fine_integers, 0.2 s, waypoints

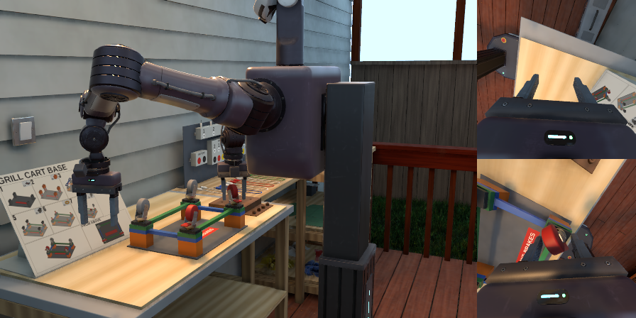R 367 -302 123, -1 0 -100, -85 -53 1, 58. L 445 302 195, 0 0 -100, 97 22 0, 70. Base. Camera -390 1234 564, 43 -89 -18, -90 -43 0
36698,-30157,12271,27384,-15247,-49,5774,44496,30175,19498,-19573,-24566,83,7046,0,0,0

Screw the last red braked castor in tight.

36647,-30268,12343,27183,-15608,-63,2287,44348,30126,19587,-19578,-24577,75,7046,11,1,4
